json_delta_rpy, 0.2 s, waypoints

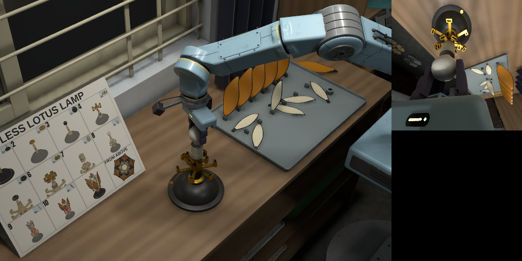R 485 495 222, 0 1 -100, 95 -31 0, 42. Base. Camera -198 1240 1139, 50 -55 -67, -73 -68 2

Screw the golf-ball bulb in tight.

{"arm": {"position": {"x": -5.9, "y": -8.2, "z": -4.0}, "rotation": {"roll": -0.4, "pitch": 0.3, "yaw": -26.5}, "grip": 0.46}, "base": {"forward": 0.0, "left": 0.1, "turn_left": 0.0}}
